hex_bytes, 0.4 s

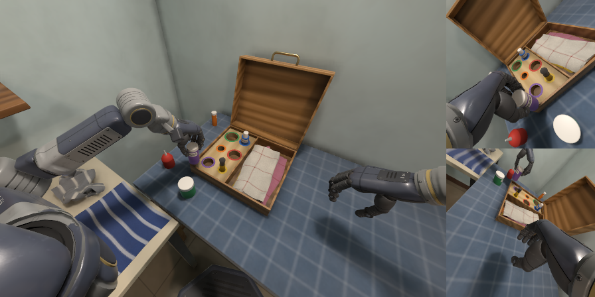R 302 370 169, 0 100 -1, -69 0 72, 41, tips 15 19 124, 21 75 125, 4 75 125, -13 75 122, -27 78 109. L -105 397 380, -1 100 0, -69 -1 -73, 33, tips 15 -21 124, 21 -69 126, 4 -69 125, -13 -63 121, -28 -65 110. Base. Head 11 46. Camera 533, 0 72 70, 100 0 0

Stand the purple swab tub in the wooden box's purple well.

80080080080080080091D8008008008008008008008008008008008008008008008B16088CA7EC8135F7CEF800800800800800800800800800800800800800800800800800800800800
